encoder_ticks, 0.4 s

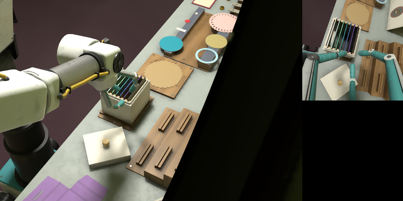R joints 104 30 -119 120 -98 37 -70, 379 80 163, 10 47 -88, 95 -30 -5, 36, tips 0 -24 200, 21 12 200, -21 12 200. Torso joints 422. Base. Camera 742 -569 978, -26 61 -75, 91 41 1
3233,2395,691,3417,928,2467,1255,36,0,-24,200,21,12,200,-21,12,200,422,0,0,2048

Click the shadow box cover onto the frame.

3273,2382,667,3429,968,2601,1415,37,0,-24,200,21,13,200,-21,12,200,421,0,0,2048
